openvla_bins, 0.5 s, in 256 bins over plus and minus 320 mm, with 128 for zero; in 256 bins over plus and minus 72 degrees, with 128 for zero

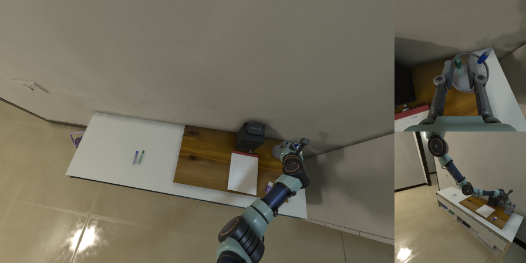R 447 70 747, 38 -38 84, 90 37 -23, 24. Base. Camera 865, 0 -36 -93

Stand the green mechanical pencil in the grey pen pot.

125 130 121 128 128 128 75 128 128 128
